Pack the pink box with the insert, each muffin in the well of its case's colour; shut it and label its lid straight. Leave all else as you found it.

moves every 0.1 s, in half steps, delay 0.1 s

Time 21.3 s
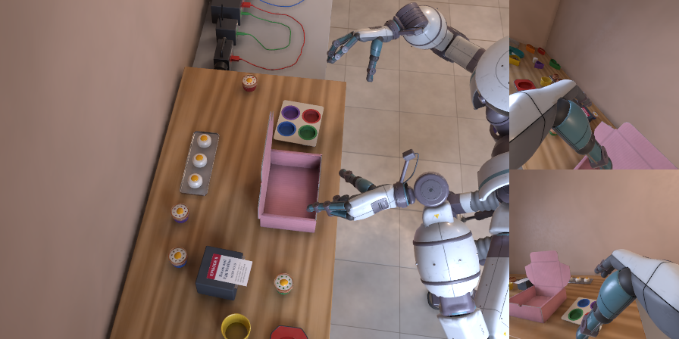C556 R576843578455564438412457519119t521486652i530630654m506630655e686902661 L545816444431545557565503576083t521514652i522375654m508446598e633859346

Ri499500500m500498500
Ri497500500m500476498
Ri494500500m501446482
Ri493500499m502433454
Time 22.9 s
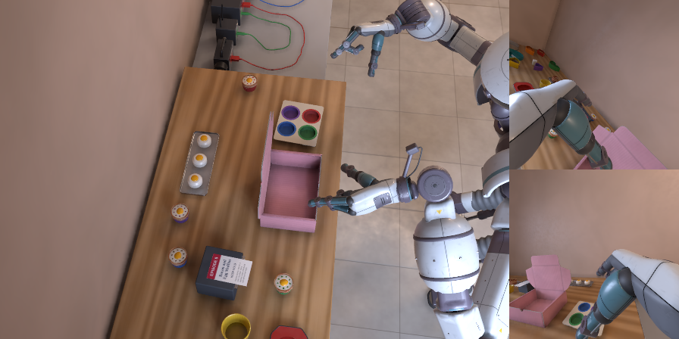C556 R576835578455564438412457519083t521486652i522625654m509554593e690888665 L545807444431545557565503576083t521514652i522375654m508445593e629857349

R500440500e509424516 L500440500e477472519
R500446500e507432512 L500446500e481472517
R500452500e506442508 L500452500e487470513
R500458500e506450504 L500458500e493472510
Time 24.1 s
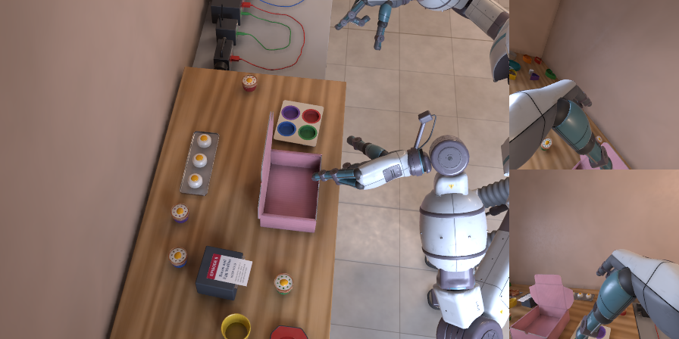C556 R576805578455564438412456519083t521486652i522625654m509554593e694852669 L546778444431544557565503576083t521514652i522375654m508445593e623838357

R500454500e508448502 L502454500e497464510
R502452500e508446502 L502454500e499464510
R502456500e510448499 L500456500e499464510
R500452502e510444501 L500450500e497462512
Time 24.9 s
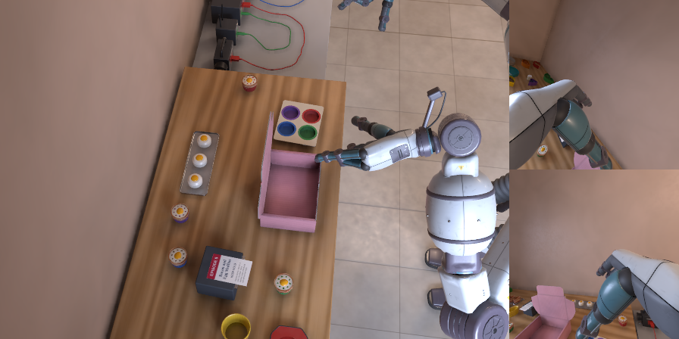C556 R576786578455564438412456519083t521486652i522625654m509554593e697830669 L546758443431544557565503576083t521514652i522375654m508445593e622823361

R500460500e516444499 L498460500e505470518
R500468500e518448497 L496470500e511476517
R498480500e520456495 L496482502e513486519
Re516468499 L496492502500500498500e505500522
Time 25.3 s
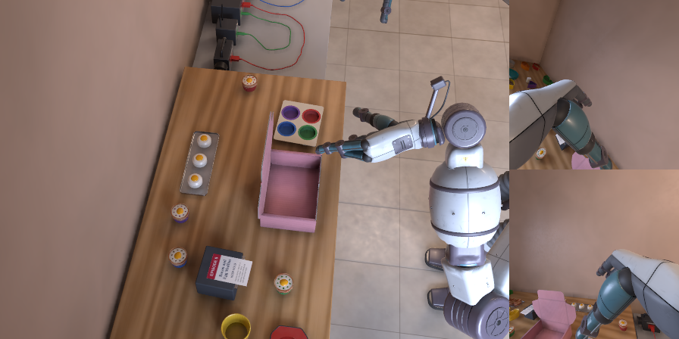C556 R576780578455564437412456519083t521486652i522625654m509554593e700821669 L546752443431544557565503576083t521514652i522375654m508445593e623819364

R496504502500500498500 L496504500e497510520
Le493510512
hold
hold
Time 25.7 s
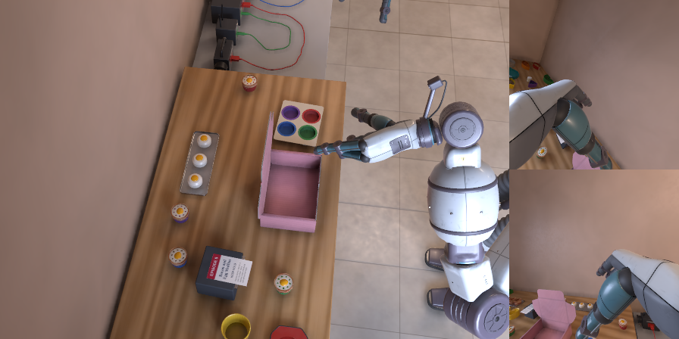C556 R576781578456564437412457519083t521486652i522625654m509554593e702818668 L545753444432545557565502576083t521514652i522375654m508445593e624821367

L504494500500500500500
hold
B500502500
B501506501
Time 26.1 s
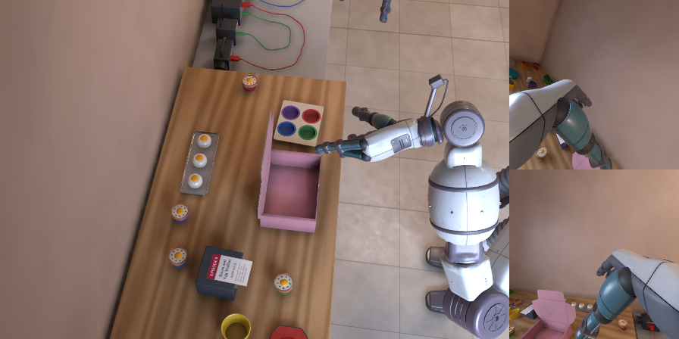C556 R576780578455564437412457519083t521486652i522625654m509554593e702817668 L545752444432545557565502576083t521514652i522375654m508445593e624820367

R500498498 L498500498 B503513501
B504520502
B505527502
B506532503
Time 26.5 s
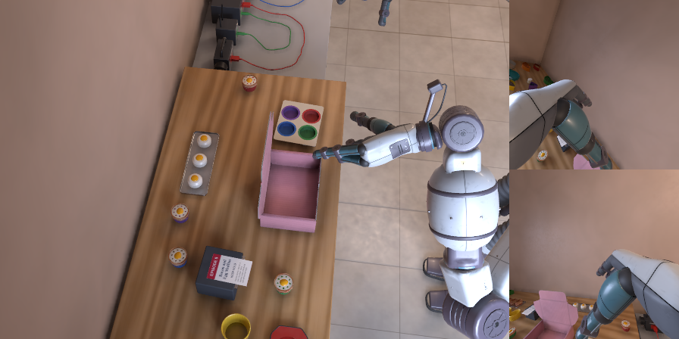C556 R573780571456564437412457518083t521486652i522625654m509554593e699817661 L543753437431545557565503576083t521514652i522375654m508445593e622820360

B507535503
B507537504
B507538504
B507537504
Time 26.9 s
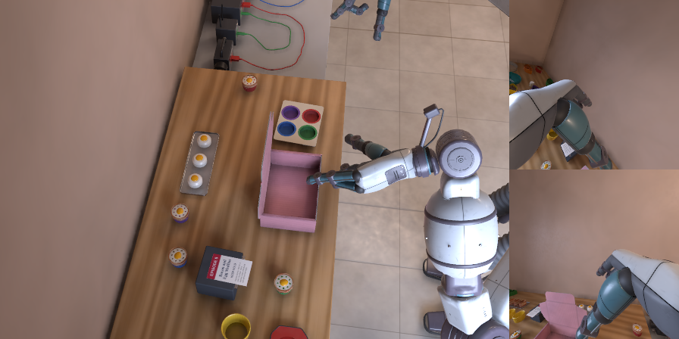C556 R568780557456564437412457517083t521486652i522625654m509554593e694817651 L539753422431545556564502577083t521514652i522375654m508445593e619820349

B506535503
B506531503
B505527503
B504521502
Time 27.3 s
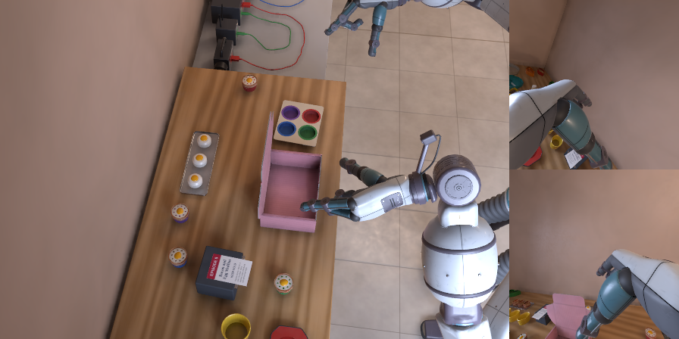C556 R563780541457564437411456516083t521486652i522625654m509554593e686817635 L535753406430545556563502577083t521514652i522375654m508445593e615820332

B503515501
B502508501
hold
hold
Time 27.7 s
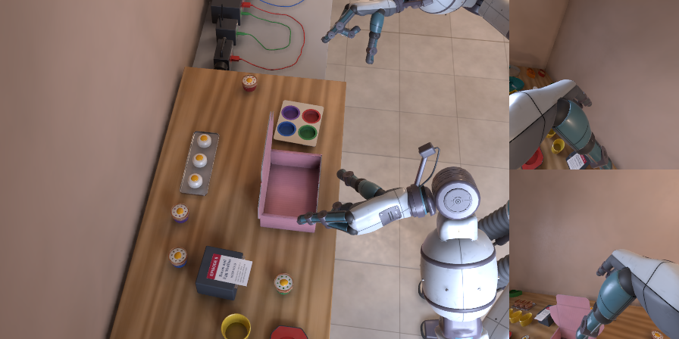C556 R561780536457564436411457516083t521486652i522625654m509554593e684817631 L533753401430545555563502578083t521514652i522375654m508445593e615820327

hold
hold
hold
R498502498i499499500 L498504498i499501500
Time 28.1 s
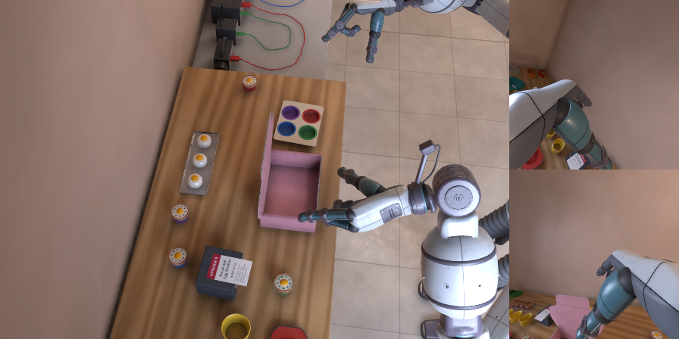C556 R561780537457564436411456516083t521486652i522625654m509554593e685817631 L534752402430545555563502578083t521514652i522375654m508445593e615820328

R494518502500506496500t500503501i499496500 L496520502498502498500t500497501i499504500
R490540509500512494500t500507501i500493500 L494542508t500493501i500507500
R483570515499518488500t500510501i500493499 L491574513496504494500t500490501i500507499
R475592519499524484500t500511501i500493499 L487596517494506492500t500489501i500507499
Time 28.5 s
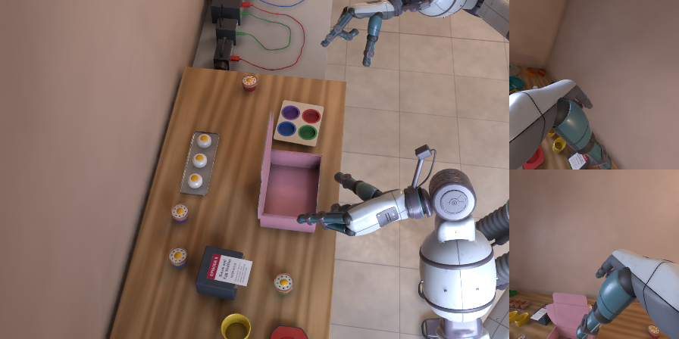C556 R560785538456565438411459521074t522491653i521617656m509554593e685819630 L533758403431547555564503577074t522509653i521383656m508445593e616822327

R471604522499528482500t500510500i500493499 L485610517494508492500t500490500i500507499e554550489
R471606522499530484500t500511500 L485612517494508492500t500489500i500508500
R471606522499530482500t500511500i500495500 L485612517494508492500t500489500i500505500
R471606522501530482500t499500500i500498500e484564463 L485610519494508492500t500496500i500505500
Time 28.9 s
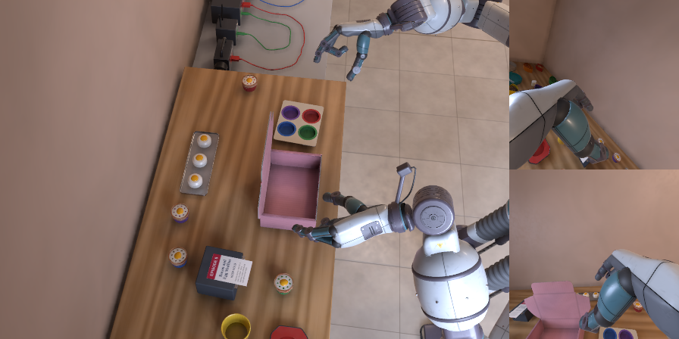C556 R554806542453569446412470538057t522505653i522609654m509554593e685828626 L530780406437553557568502573056t522495653i522392655m508445593e626832326

R471606522501530482500t500506500i500490500m500500499 L485610519492508492500t500495500i500508500m500500499
R471608522501532482500t500500499i500499500m500500501 L485610517492508492500t500501500i500501500m501500500e544532498
R469606522501532482500t500503500i500499500m500500501 L485612517494508492500t500497500i499500500e540530498
R469606522499530482500t500501500m500500501 L485612517494508492500i500498500m500500501e536530502
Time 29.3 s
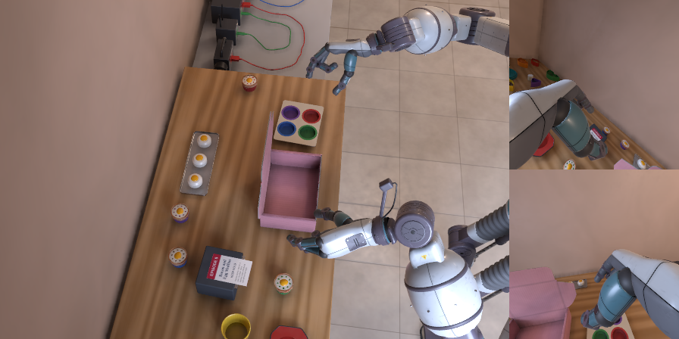C556 R547830548452576456420482558050t522509653i522605655m509554593e682843617 L527805410444560557572502569050t522491653i521396655m509445593e637842326

R469606522499530482500t500502500 L485612519494508492500e532530506
R469606524501530482500 L485608519494508492500e530528508
R469608524501530482500 L485612517494506492500e527528511
R469606522501530482500e469520476 L485610517494506492500e523528511
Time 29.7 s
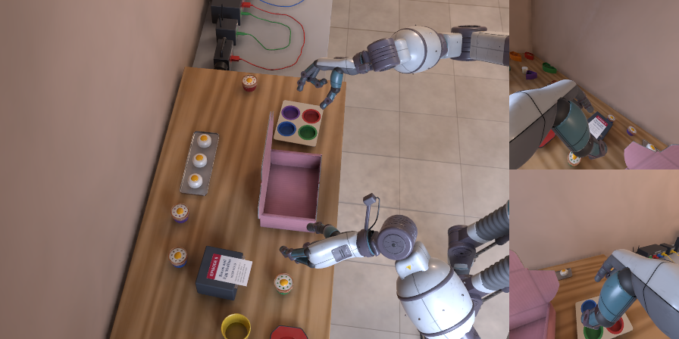C556 R542849552453581464430491571049t522511653i522605655m509554593e679851611 L524825414450565557576501565048t522489653i522396655m508445593e642846327

R471602520499530482500e459466518 L487608517494506492500e519526513
R473590521501526484500e452428543 L487596517494508492500
R481570521501520488500e460438536 L491574513
R489548513500512492500e473466517 L494548508498504496500
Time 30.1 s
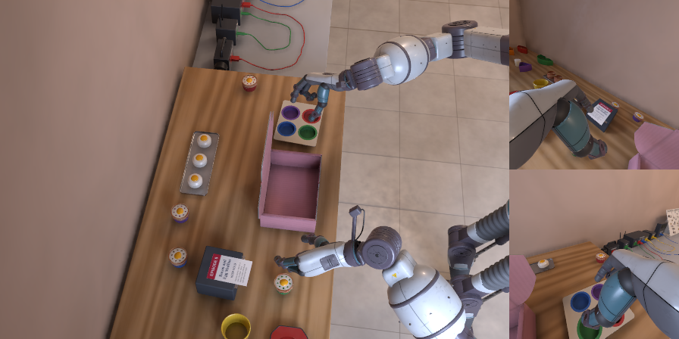C556 R536868556456586472444498583048t522511653i522605655m509554593e672848611 L522845417456570556579500561048t522489653i522396655m508445593e646851329

R496522504500506496500e486488505 L500524504
R498504502500502498500 L500504500498500500500
L500498498
hold
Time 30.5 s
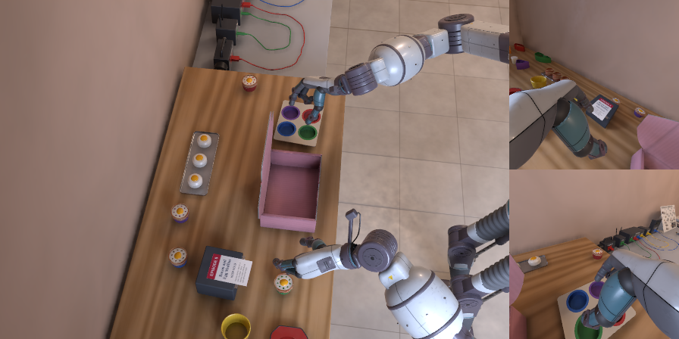C556 R535872557457587474447500585048t522511653i522605655m509554593e668843613 L522850418457571556579500561048t522489653i522396655m508445593e646853330

hold
L500500500
R500500500
R500510500e497484510
R500526500500502500500e491466520
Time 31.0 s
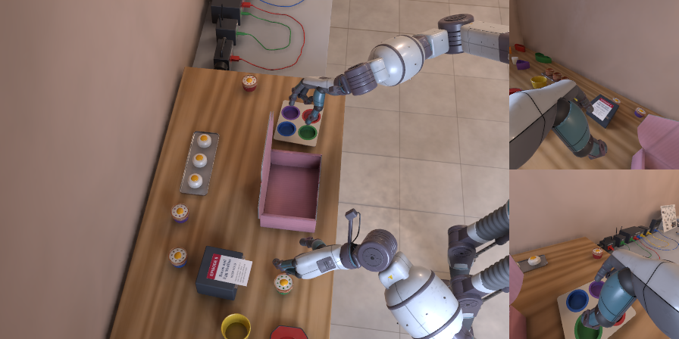C556 R535873557458587474447500585048t522511653i522605655m509554593e668843614 L521850417457571556579500561048t522489653i522396655m508445593e646853330

R500542502e484444531
R500550502500502500500e478434533
R502542504500502500500e477438527
R502528502e483456519
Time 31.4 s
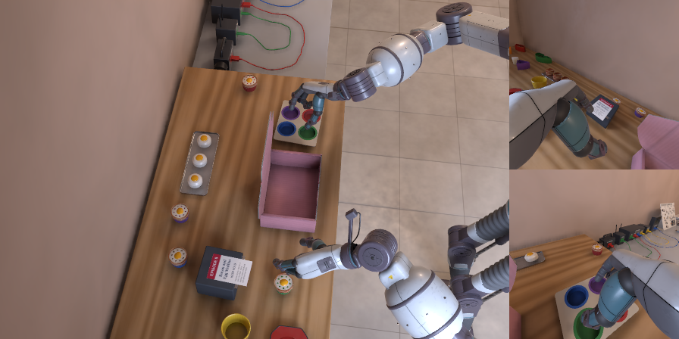C556 R535880557457587475448500586048t522511653i522605655m509554593e665834618 L521850418457571556579500561048t522489653i522396655m508445593e646853330

R502512500e490476509
hold
hold
hold
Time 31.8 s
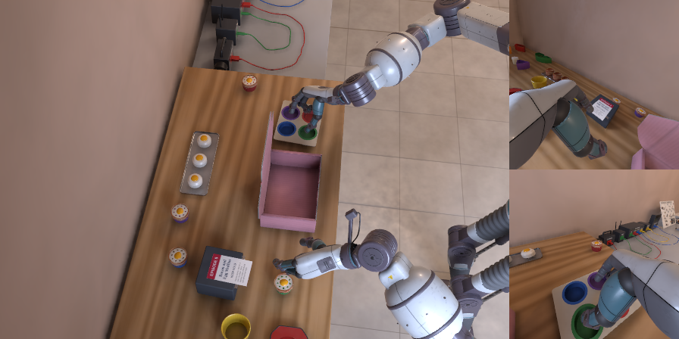C556 R535883558457587475449499586048t522511653i522605655m509554593e663828621 L521850417457571556579500561048t522489653i522396655m508445593e646853330

hold
R500502500
R500508500e498492504
R502512500500498500500e494486506
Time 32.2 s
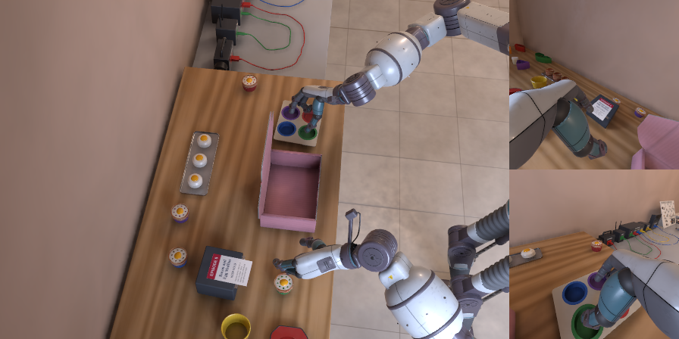C556 R535884557457587475449500586048t522511653i522605655m509554593e663828621 L521850417457571556579500561048t522489653i522396655m508445593e646853330

R500512500e492482506
R500512500e492482506
R500508502e490478507
R502512502e490480507
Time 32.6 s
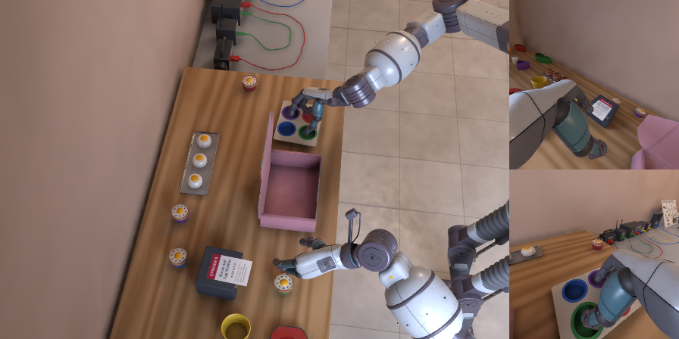C556 R535886557457587474448500585048t522511653i522605655m509554593e661825622 L521850417457571556579500561048t522489653i522396655m508445593e646853330

R500510500e488480505
R500510500e488480505
R500510500e488478505
R502512500e488480505
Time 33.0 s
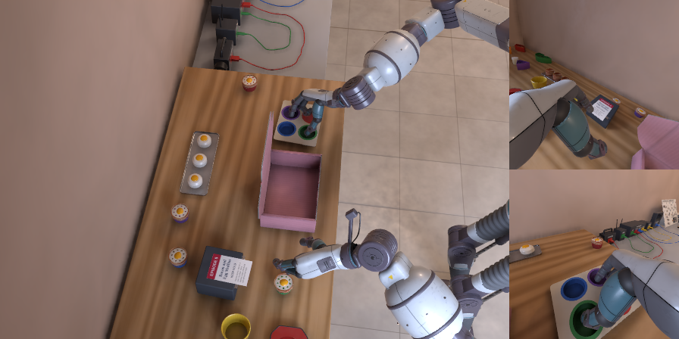C556 R535888558457586474448500585049t522511653i522605655m509554593e659820623 L521850417457571556579500561048t522489653i522396655m508445593e646853330

R500500500e502506498
hold
Rt498500500i499500500
hold
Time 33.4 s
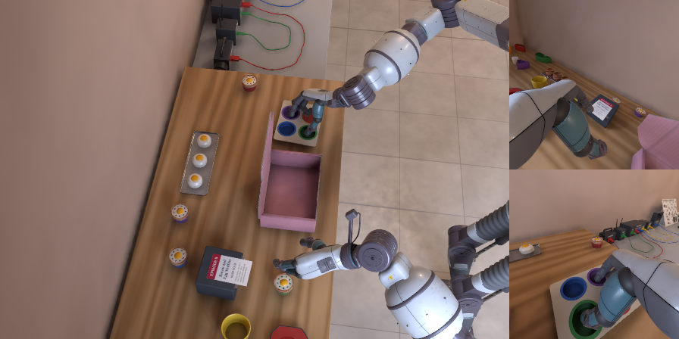C556 R535888558457587474448500585049t522511653i522605655m509554593e659821623 L521850417457571556579500561048t522489653i522396655m508445593e646853330

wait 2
R500500500t499503500i500498500
Rt500507500i501494500
Rt500510500i500491500
Rt500512500i500489500
Rt500511500i501489500
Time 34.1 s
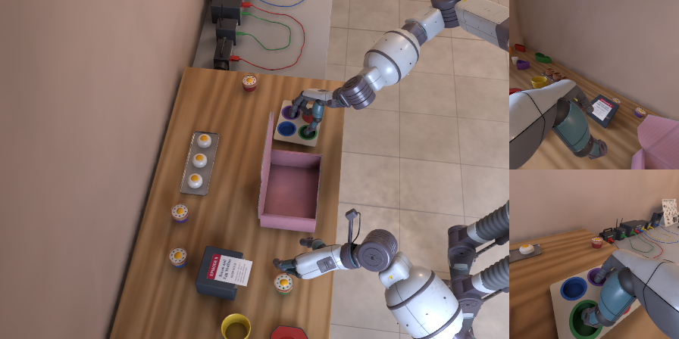C556 R535888558457587474448500585041t522516653i522600655m509554593e659821623 L521850417457571556579500561048t522489653i522396655m508445593e646853330

Rt499510500i501489500
Rt500509500i500501500
Rt499498500i500498500m500500499
Rt500501499i501494499m500500498
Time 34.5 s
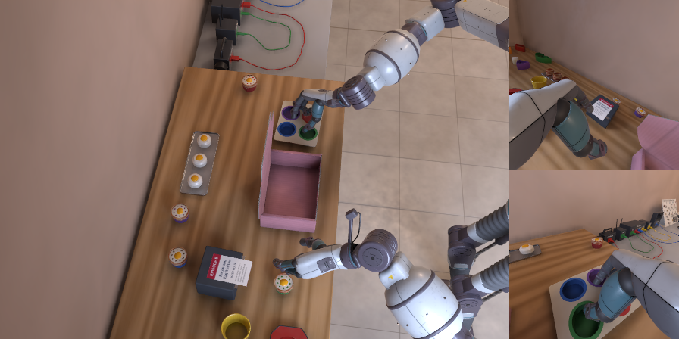C556 R535888558457587474448500585027t522526654i522593655m509554593e659821623 L521850417457571556579500561048t522489653i522396655m508445593e646853330

Rt500503499i501489498m500499496
R500498500t500507499m500499496 L494500502
R500488500t500510499i501490499m500500496 L477504511500504500500
R500472500i501491499m500500496 L453510522500508500500
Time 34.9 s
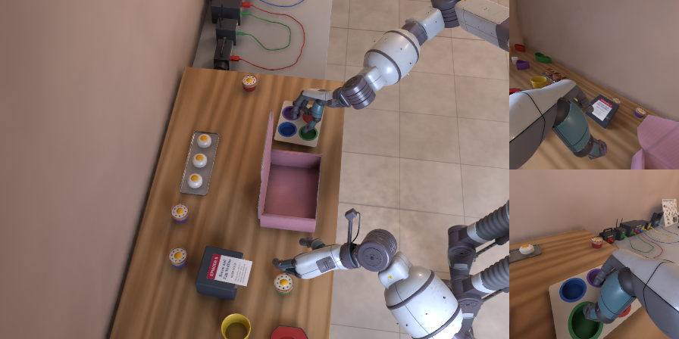C556 R535887558457587474448500585027t522524653i522589654m509554589e659820623 L520850418457571556580500560048t522489653i522396655m508445593e645853331

R502448500m500500496 L424518536500512500500
R504426500m500500496 L402522545500514500500e429506550
R508406498498500498500 L392522550500516500500e421502556
R509402487m500500496 L392522550500516500500e421498558
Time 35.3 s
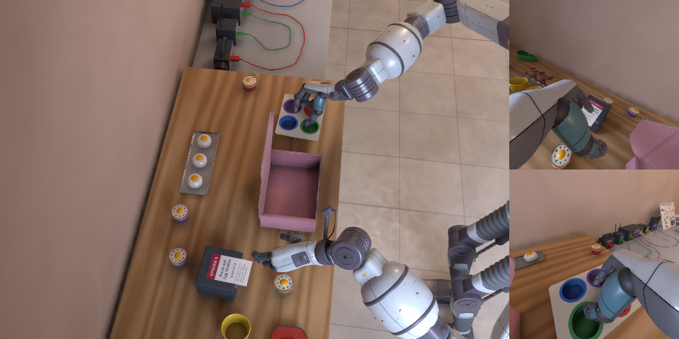C556 R536874557457587474448500585027t522525653i522590655m509554584e660815625 L502854427463571560585500552048t522489653i522396655m508445593e632854340

R512420457 L394522550500516502500e423498562
R510448427500496500500m500500497 L394524550500514502500e423494564
R507472402500494500500m500501498 L394524550500514502500e423488566
R502486388500494500500 L392524550500516500500
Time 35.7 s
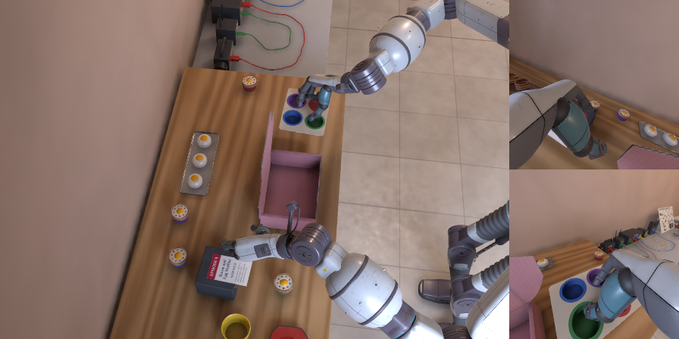C556 R539861545458586473446500584027t522525653i522590655m509554580e654815623 L482858437470571564590500543048t522489653i522396655m508445593e616853353

R498496380500494498500 L392522550500516500500
R492500380500494498500m500501499 L392522550502516500500
R486502383500494500500 L394522550500514502500
R480506383500494500500 L394522550500514502500
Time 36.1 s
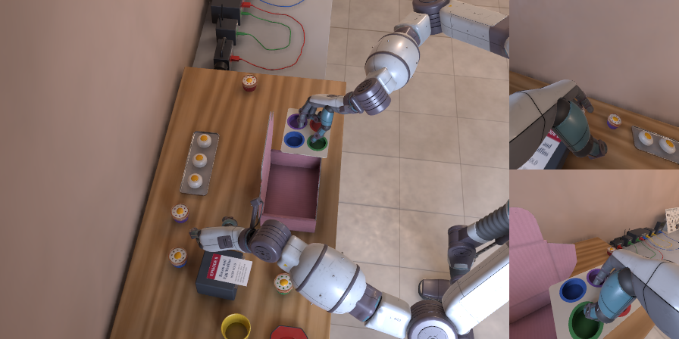C556 R538860524459587472444501583027t522525653i522590655m509555579e642821615 L463862446478571567595499533048t522489653i522396655m508445593e604849364

R476508385500494500500 L398522549500514502500
R472508387 L408520543500512502500
R472510389500496500500e418498426 L434516532500508502500
R477510401498494500500e417464440 L459510518500504502500
